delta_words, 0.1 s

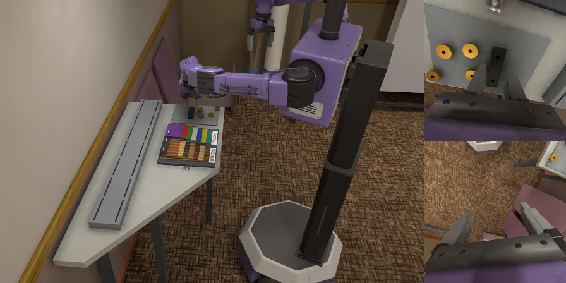R 233 678 1554, 0 100 0, -91 0 -42, 94. L -76 903 1361, 0 100 0, -100 0 2, 37. Base. Camera 935, 1 63 78, 100 -2 0

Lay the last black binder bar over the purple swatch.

R right 0 L down 12 B500500500
